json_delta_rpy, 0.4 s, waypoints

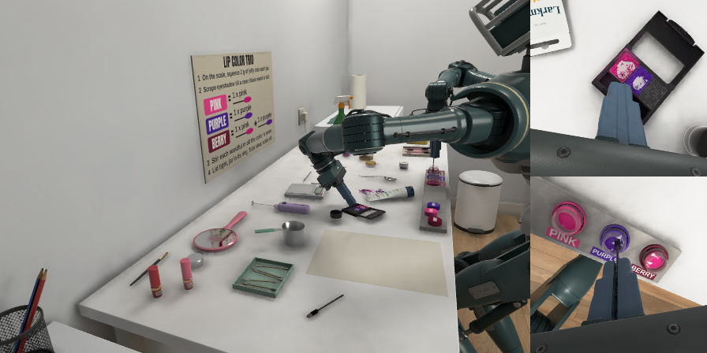R 270 -42 99, -3 -5 -100, 91 -42 -1, 2. L 336 332 24, -50 -27 -82, -47 88 0, 0. Base. Camera -275 1166 458, 73 -60 -32, -65 -76 -5

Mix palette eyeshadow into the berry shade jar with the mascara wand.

{"right": {"position": {"x": -7.9, "y": 0.3, "z": 0.3}, "grip": 0.00}, "left": {"position": {"x": -1.4, "y": 0.6, "z": -6.0}, "rotation": {"roll": 0.2, "pitch": 0.0, "yaw": 0.0}}, "base": {"forward": -0.1, "left": -0.1, "turn_left": 0.0}}
